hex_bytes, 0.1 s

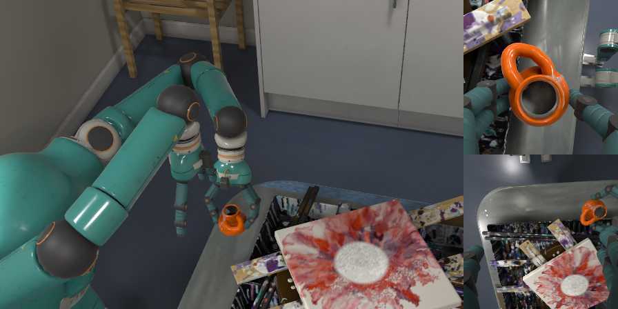R -153 962 929, 0 100 0, 31 0 95, 126, tips 0 -75 146, 12 74 147, -12 74 147. L -100 1197 1090, -6 91 -40, -97 3 23, 59, tips 0 37 145, 12 -38 147, -12 -40 147. Camera 1339, -6 67 74, 100 8 0

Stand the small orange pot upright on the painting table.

80080180080080080000080080080080080080080080080079685C8D47D8817825A5E800800800800800800800800800
